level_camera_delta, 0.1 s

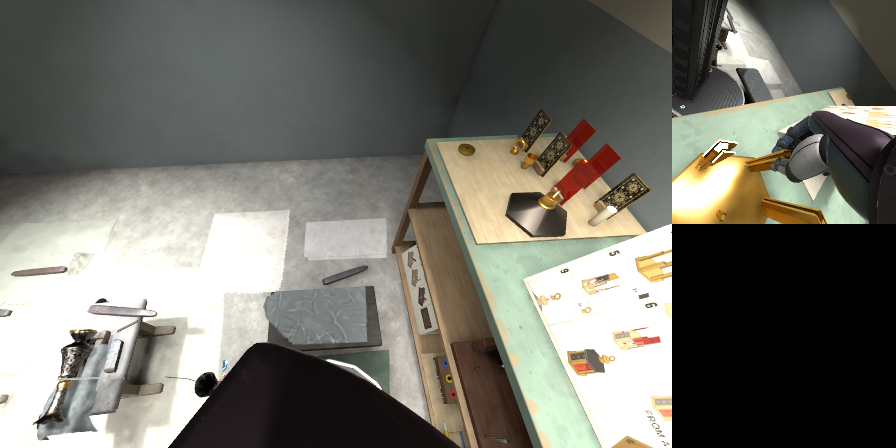R 514 506 -279, 7 100 -4, -49 7 87, 2, tips 13 30 104, 20 45 105, 5 45 105, -8 35 48, -18 35 43. Base. Head 35 56. Camera 624, 0 83 56, 100 1 0

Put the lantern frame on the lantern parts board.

R473489501500484500498t506536478i496482490m499483489r499501499l500500500 B500500500
